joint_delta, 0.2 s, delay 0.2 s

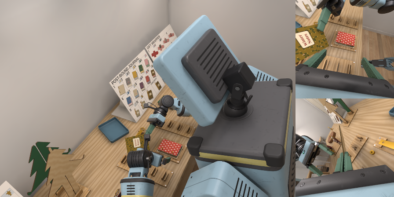R joints 37 30 -22 101 91 -67 -15, 469 -106 125, 14 91 -40, 67 -38 -64, 2. L joints 52 27 -51 120 -114 74 -23, 367 -15 130, 0 -70 -71, -100 0 1, 110. Torso joints 472. Base. Camera 21 598 1056, 40 -66 -64, -89 -46 -7

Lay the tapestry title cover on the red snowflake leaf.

R211544640679521672645498 L500500500500499500500500 B500500500
